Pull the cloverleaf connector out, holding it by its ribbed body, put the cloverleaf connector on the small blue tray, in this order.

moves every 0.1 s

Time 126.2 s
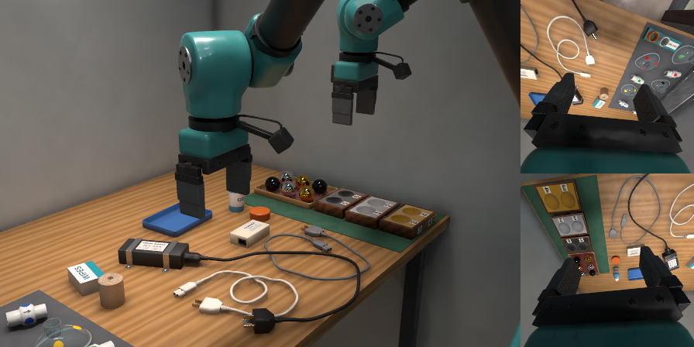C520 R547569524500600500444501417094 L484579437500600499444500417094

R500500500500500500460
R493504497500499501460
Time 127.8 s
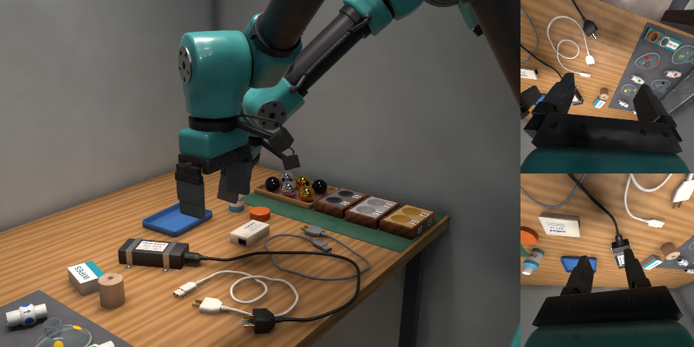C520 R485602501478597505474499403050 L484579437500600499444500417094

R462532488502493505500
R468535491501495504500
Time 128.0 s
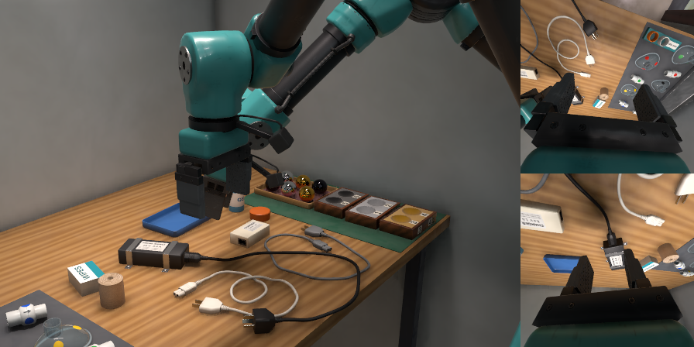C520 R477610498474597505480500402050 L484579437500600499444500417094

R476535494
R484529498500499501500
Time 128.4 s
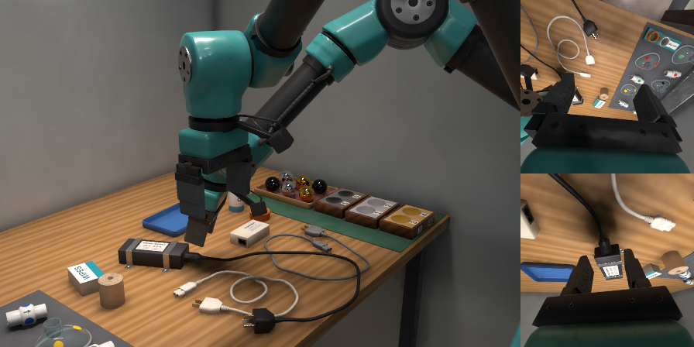C520 R470621498473596505481500402050 L484579437500600499444500417094

hold
hold
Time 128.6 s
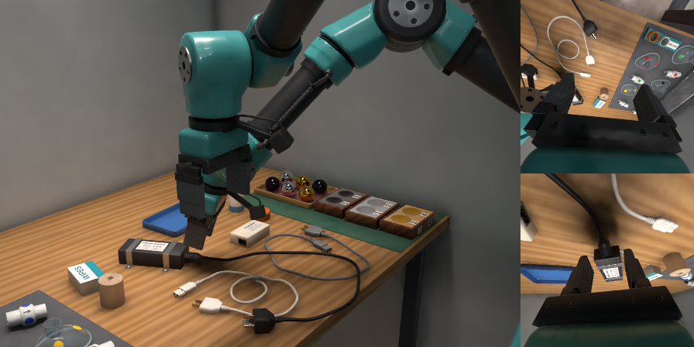C520 R470622498473596505481500402050 L484579437500600499444500417094

hold
hold
R499506501
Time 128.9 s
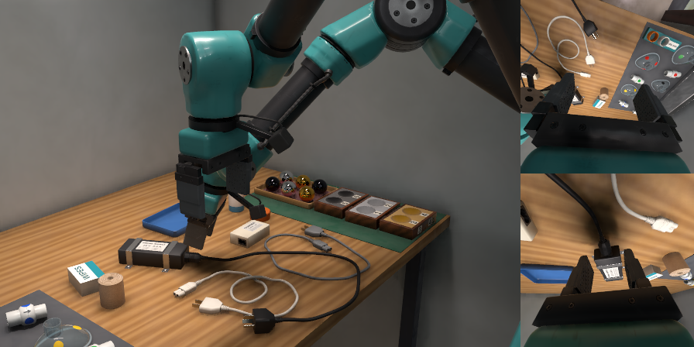C520 R470622498473596505481500402050 L484579437500600499444500417094

R498513502
R498518503501499501500
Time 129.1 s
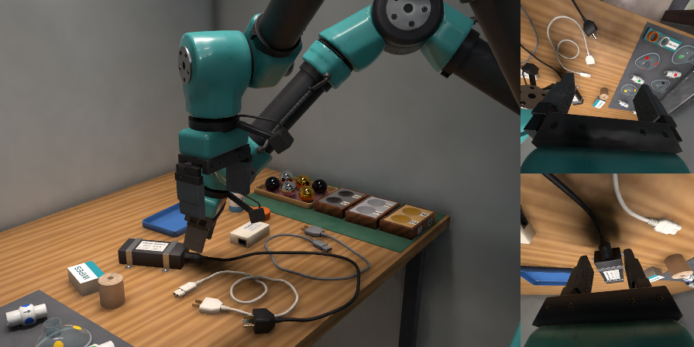C520 R470625498473596505481500402050 L484579437500600499444500417094

R498518503
R498516502500500500500
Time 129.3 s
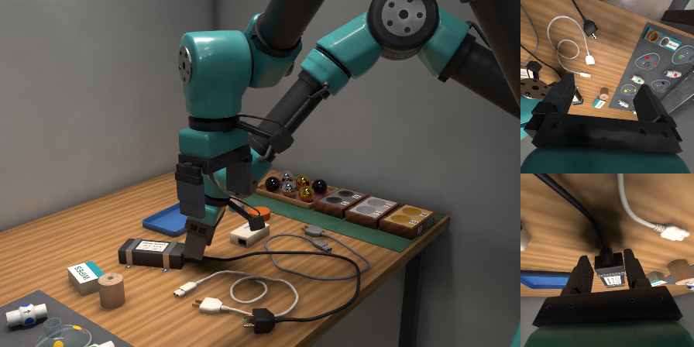C520 R469629499472596505482500402050 L484579437500600499444500417094

R498513502
R499511501
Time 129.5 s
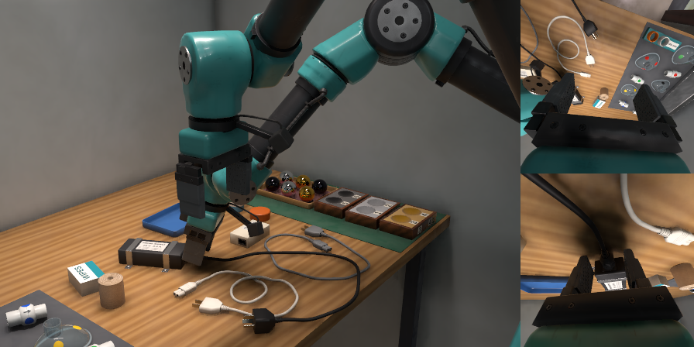C520 R469632499473596505482500402050 L484579437500600499444500417094

R499508501
hold
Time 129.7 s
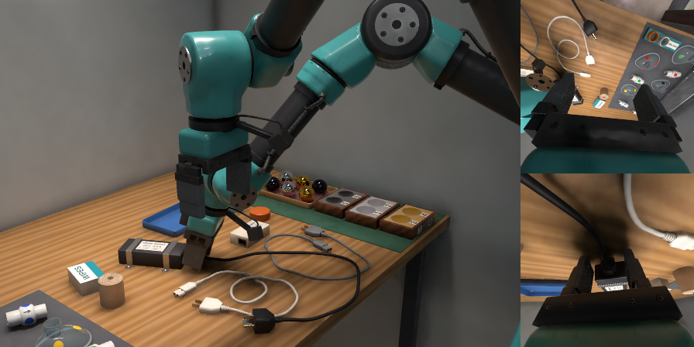C520 R469634499473596505482500402050 L484579437500600499444500417094

hold
hold
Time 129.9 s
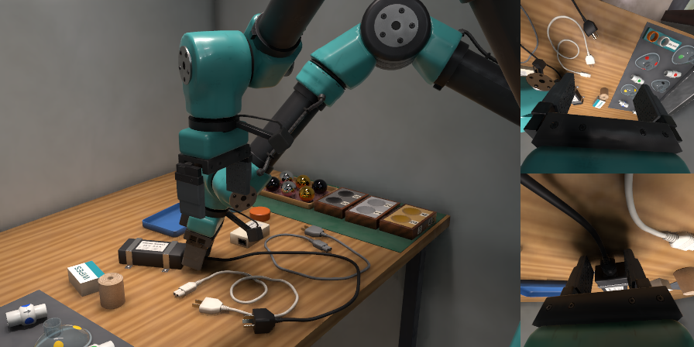C520 R469634499473596505482500402050 L484579437500600499444500417094

R500500499500500500460
R500500499500500500460
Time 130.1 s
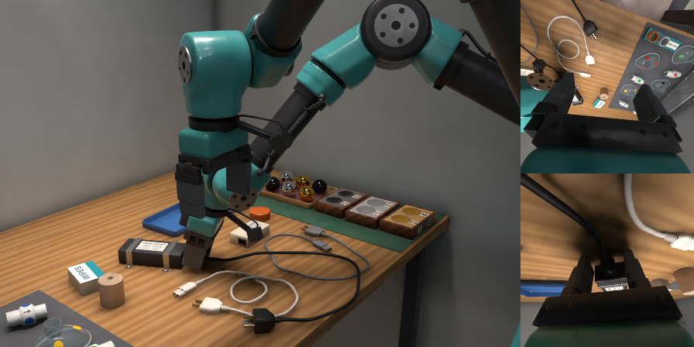C520 R469634499473596505482500402045 L484579437500600499444500417094

R500500500500500500460
R500500500500500500460
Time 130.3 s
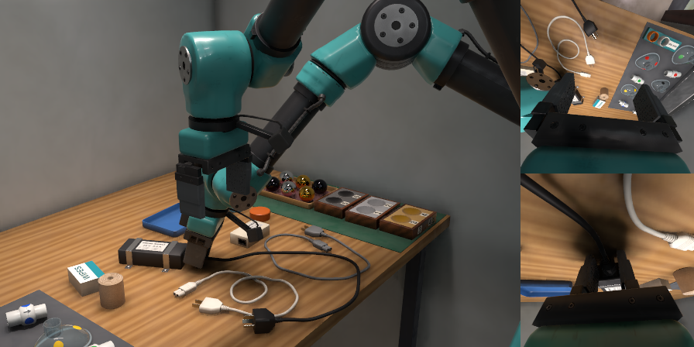C520 R469634499473596505482500402027 L484579437500600499444500417094

hold
hold
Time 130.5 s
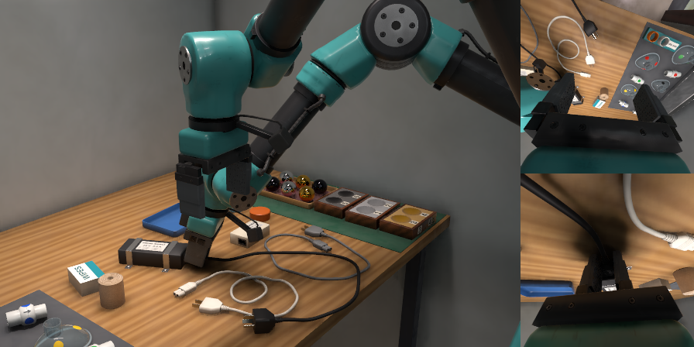C520 R469634499473596505482500402021 L484579437500600499444500417094

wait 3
R502500500
R504500500
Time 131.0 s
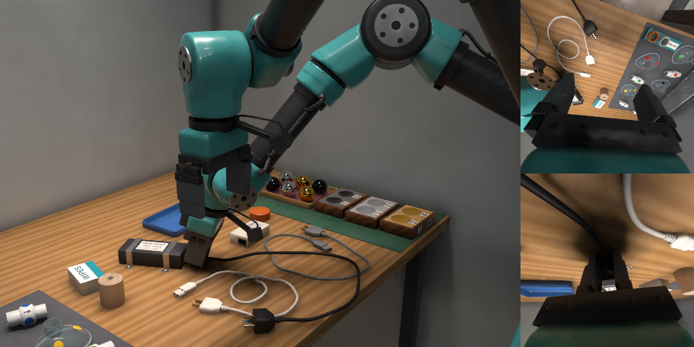C520 R469634499472596505482500402021 L484579437500600499444500417094

R507500499
R510500498
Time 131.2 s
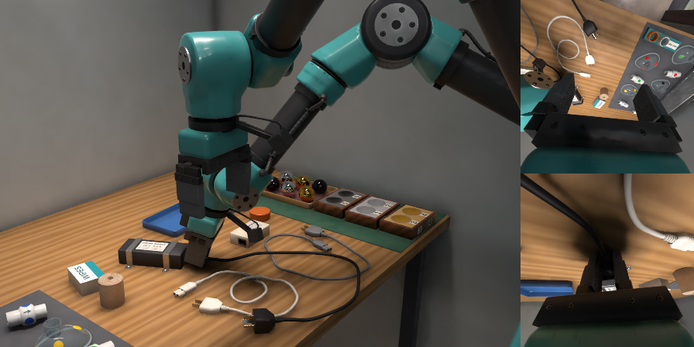C520 R469634499472596505482500402021 L484579437500600499444500417094

R513500498
R515500498
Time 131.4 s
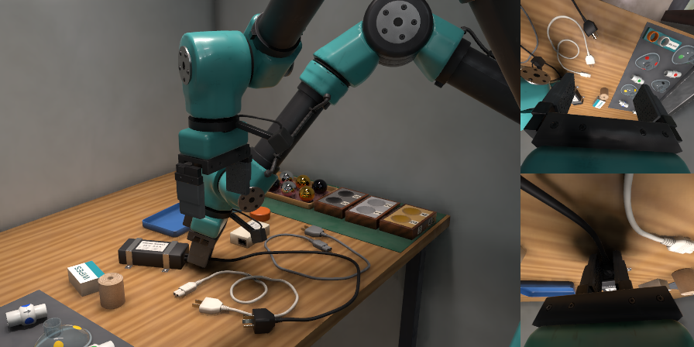C520 R471634498472596505482500402021 L484579437500600499444500417094

R513500498
R510498498
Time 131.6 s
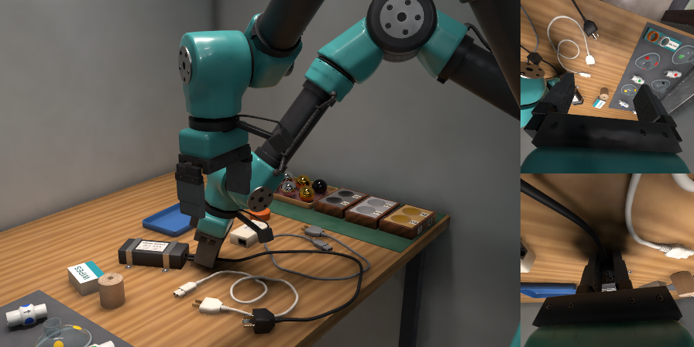C520 R474634498472596505482500402021 L484579437500600499444500417094

R509495499
R507490499
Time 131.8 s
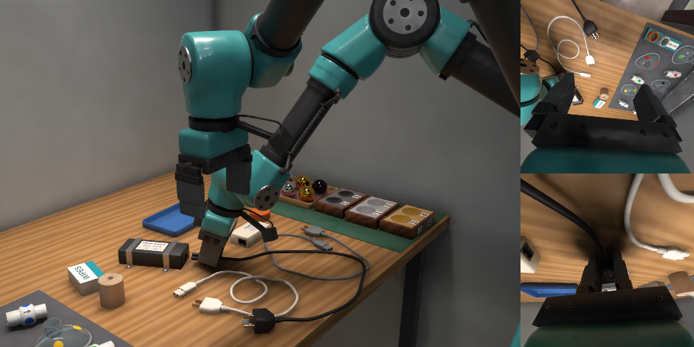C520 R476633498472596505482500402021 L484579437500600499444500417094

R505485499
R501482500
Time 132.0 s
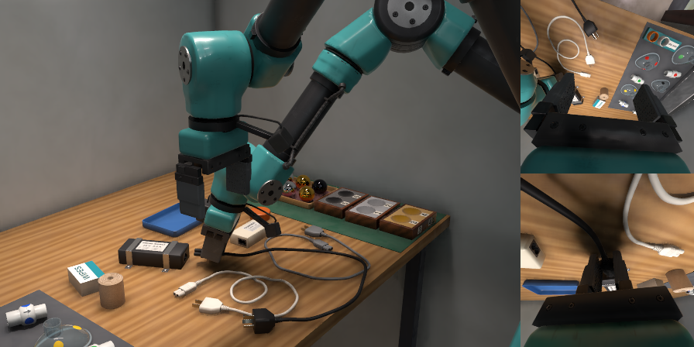C520 R477630497472596505482500402021 L484579437500600499444500417094

R499483500
R498487500
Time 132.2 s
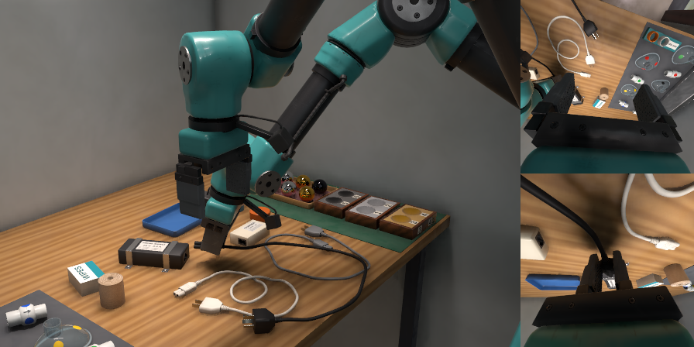C520 R477626498472596505482500402021 L484579437500600499444500417094

hold
hold
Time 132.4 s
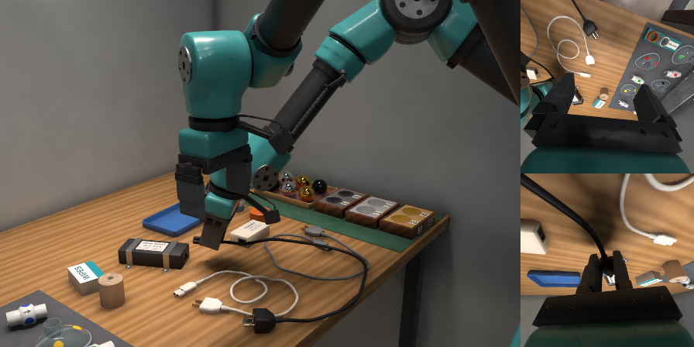C520 R477624498472596505482500402021 L484579437500600499444500417094

hold
R495498510500505500500
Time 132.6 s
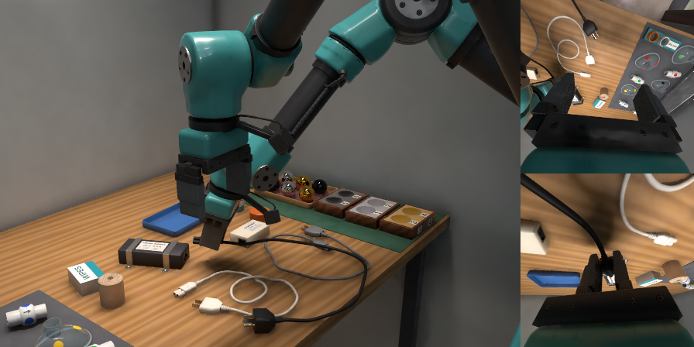C520 R477624498473596505482500402021 L484579437500600499444500417094

R489496522500509500500
R484495532500513500500
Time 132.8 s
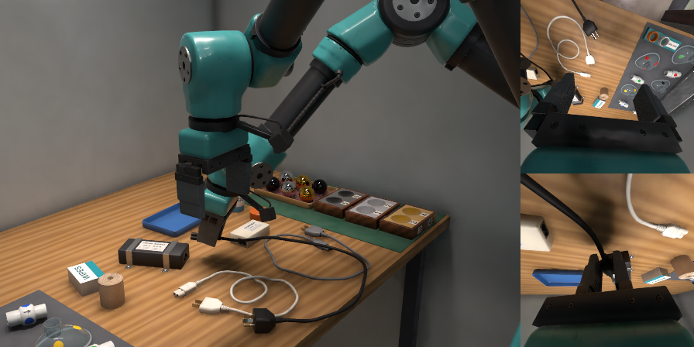C520 R474624502473596507475500403021 L484579437500600499444500417094

R482495536500516500500
R481497539500517500500
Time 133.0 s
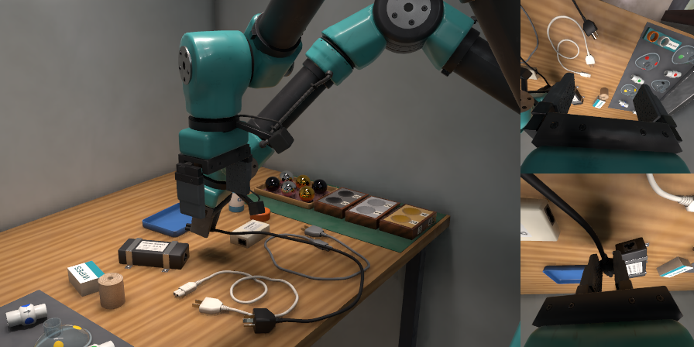C520 R471623510474596510463500407021 L484579437500600499444500417094

R480497541500517500500
R479499542500518500500
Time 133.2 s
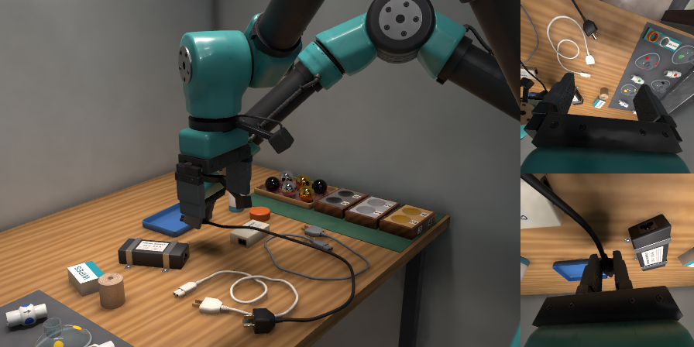C520 R466622519476596513452500412021 L484579437500600499444500417094

R480500542501518500500
R480502541501518500500
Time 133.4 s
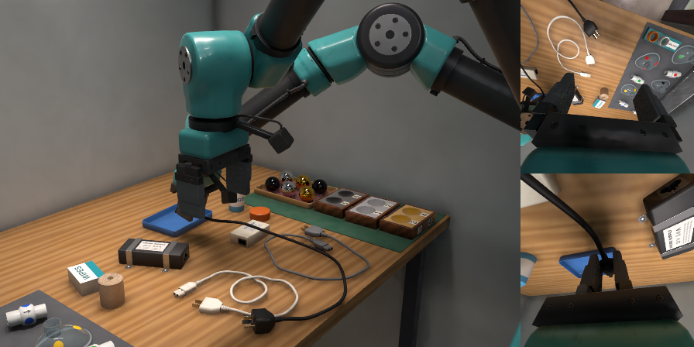C520 R462622528478596516440500420021 L484579437500600499444500417094

R480505541500517500500
R483509535500514500500
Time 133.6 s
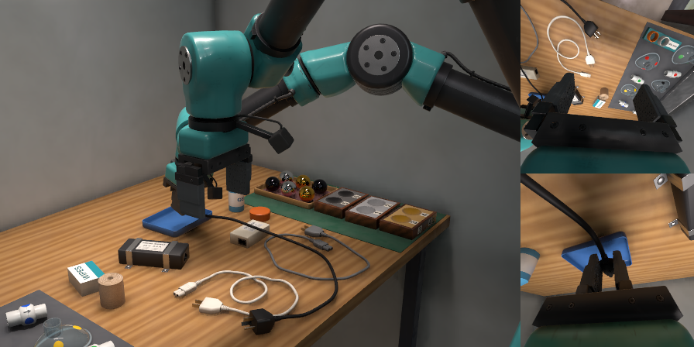C520 R458623538481596519430500429021 L484579437500600499444500417094

R485511530501511500500
R488511522501506500500
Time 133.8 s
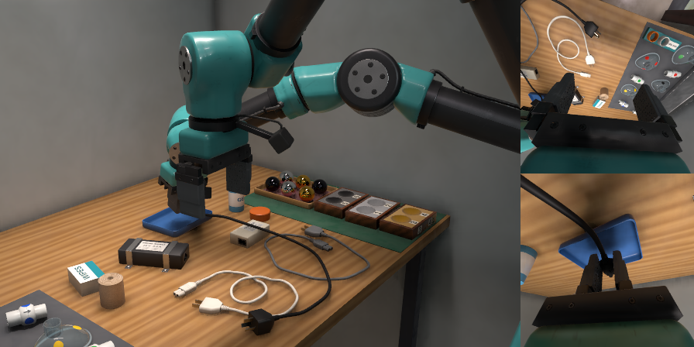C520 R455625545483596521424500435021 L484579437500600499444500417094

R492510515
R496506508
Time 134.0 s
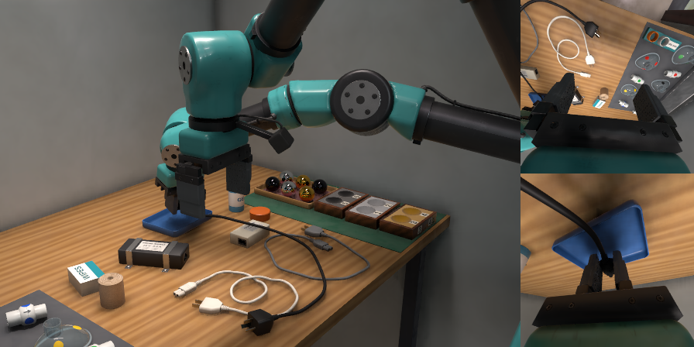C520 R453627548483596521423500436021 L484579437500600499444500417094

hold
R500500500
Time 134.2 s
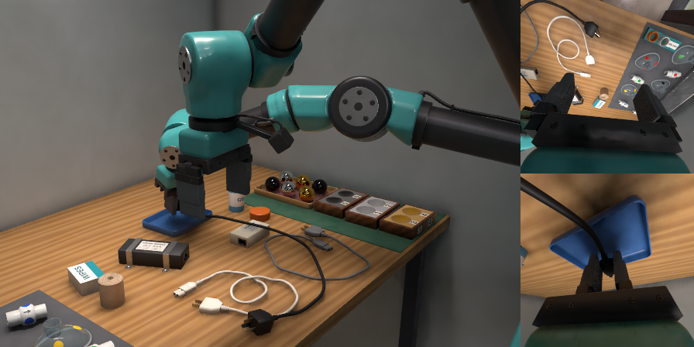C520 R453628549483596521423500436021 L484579437500600499444500417094

R500500500
R500501500
R500505500
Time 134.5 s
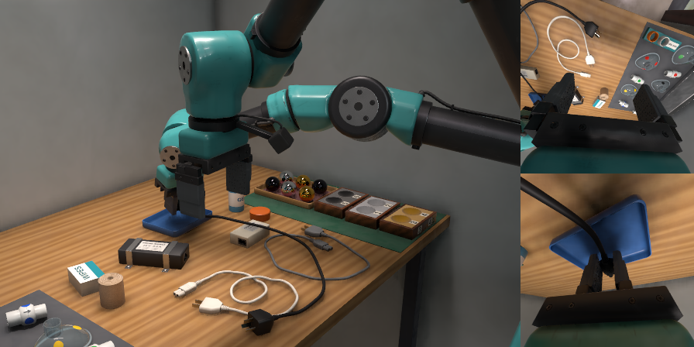C520 R453628549483596521423500436021 L484579437500600499444500417094

R500510500500500501500
R500511500
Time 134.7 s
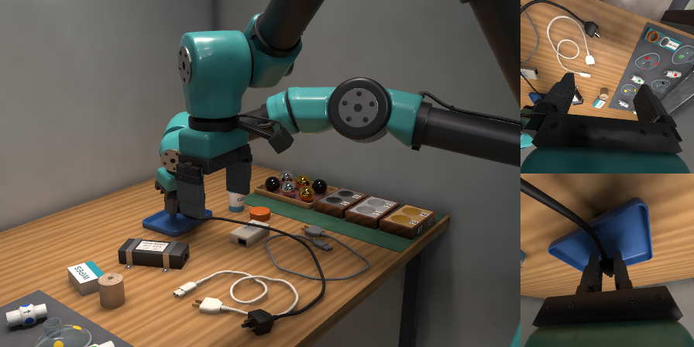C520 R453630549482596521423500436021 L484579437500600499444500417094

R500510500
R499508500
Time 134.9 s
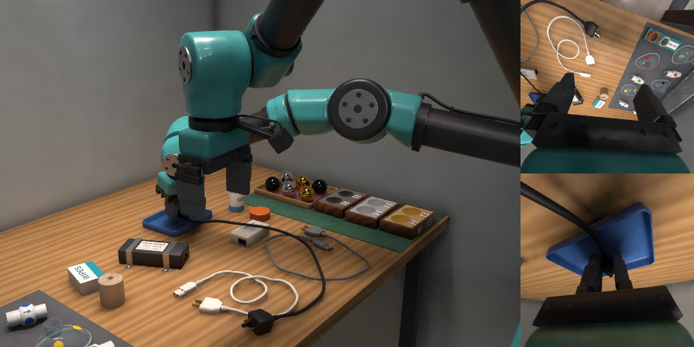C520 R453633549482596521423500436021 L484579437500600499444500417094

R499505501
R500503501
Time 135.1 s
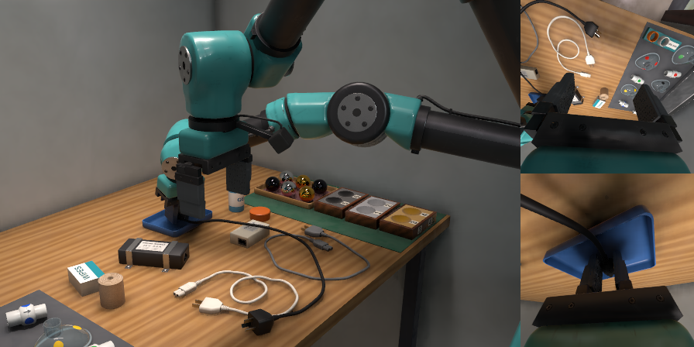C520 R453634549482596521423500436021 L484579437500600499444500417094

hold
hold
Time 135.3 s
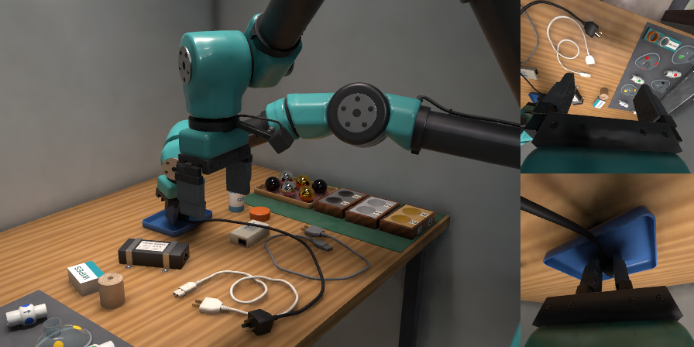C520 R453634549482596521423500436021 L484579437500600499444500417094

R500500500
R500500500500500500521
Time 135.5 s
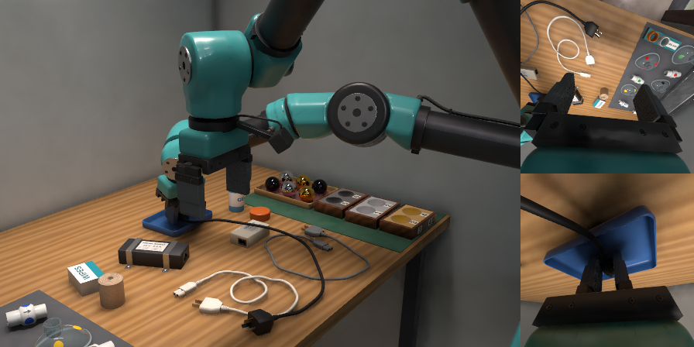C520 R453634549482596521423500436021 L484579437500600499444500417094

hold
hold
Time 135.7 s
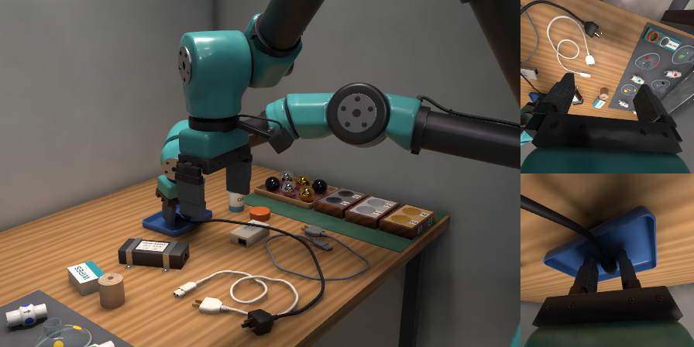C520 R453634549482596521423500436039 L484579437500600499444500417094

hold
R500498500
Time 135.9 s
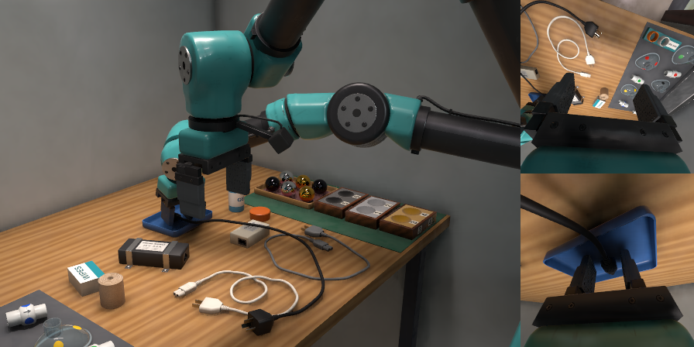C520 R453634549482596521423500436042 L484579437500600499444500417094

R501490499
R502481497
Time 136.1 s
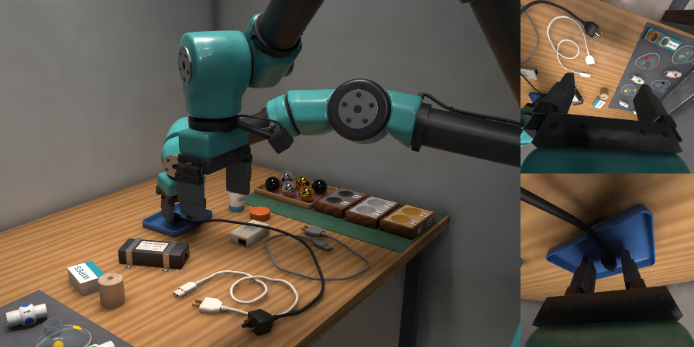C520 R453631549482596521423500436042 L484579437500600499444500417094

R504471495
R507465492
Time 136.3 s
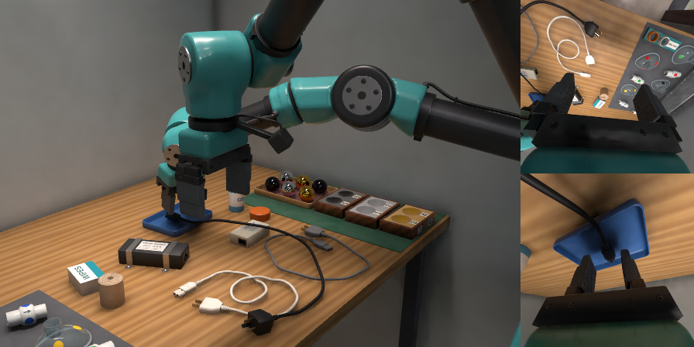C520 R454624547482596521423500436042 L484579437500600499444500417094

R510461488
R512463486
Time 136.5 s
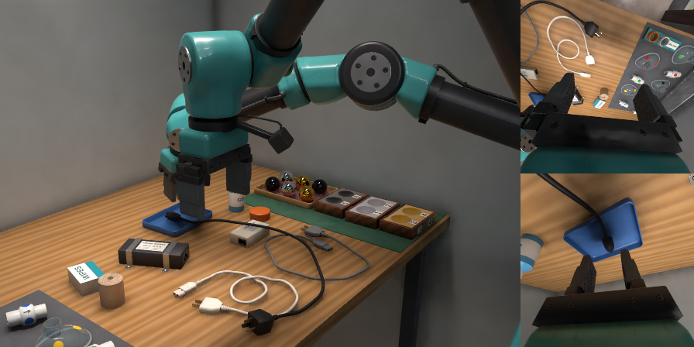C520 R456616544482596522423500436042 L484579437500600499444500417094

R511470487
R509477490
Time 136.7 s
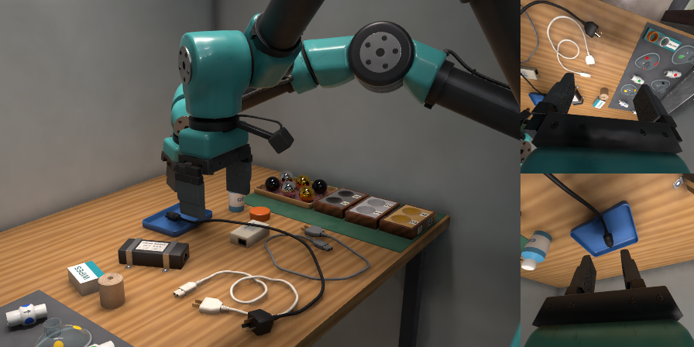C520 R459610542482596521423500436042 L484579437500600499444500417094

R505489495
R502496498
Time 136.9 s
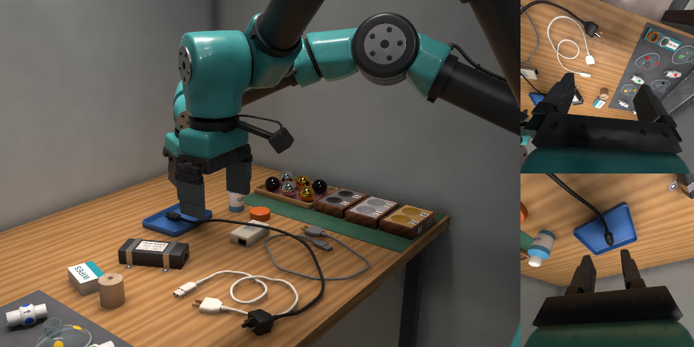C520 R459608541482596521423500436042 L484579437500600499444500417094

hold
hold
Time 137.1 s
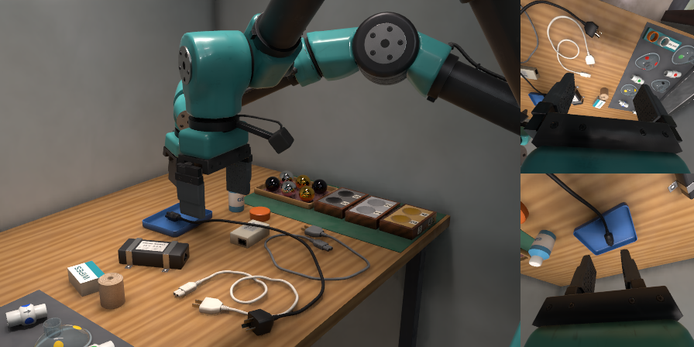C520 R460608541482596521423500436042 L484579437500600499444500417094

hold
hold
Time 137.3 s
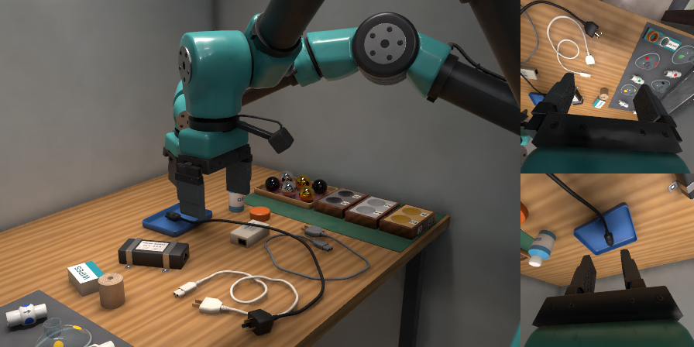C520 R460608541482596521423500436042 L484579437500600499444500417094

hold
hold
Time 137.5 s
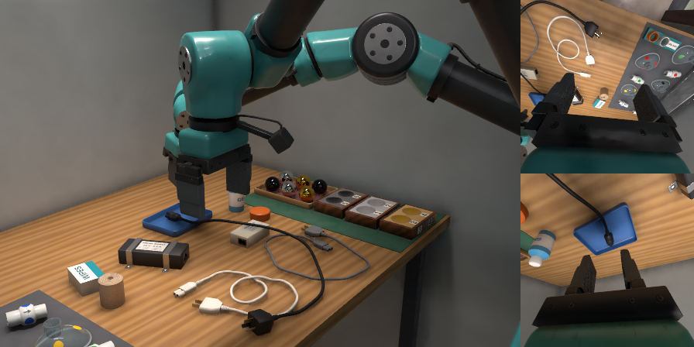C520 R459608541482596521423500436042 L484579437500600499444500417094

hold
hold
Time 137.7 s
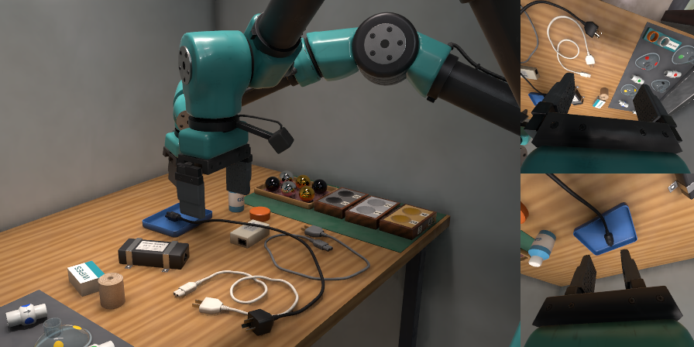C520 R460608541482596521423500436042 L484579437500600499444500417094

done
